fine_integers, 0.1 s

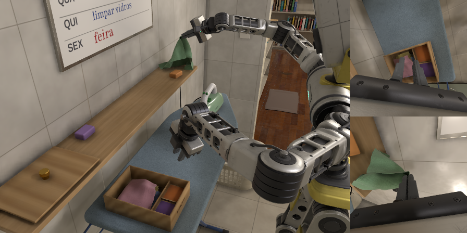R 658 -386 1299, 88 -25 -41, 43 4 90, 2. L 482 233 1081, 33 -26 -91, -71 56 -42, 20. Base. Camera 236 941 1653, 30 -81 -50, -94 -33 -2
65764,-38644,129898,15498,13705,7282,177,48202,23340,108088,-12613,26034,-5739,2035,0,0,0

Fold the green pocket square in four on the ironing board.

65715,-38770,130440,15599,13631,7272,283,48193,23370,108084,-12618,26021,-5748,2035,0,1,0
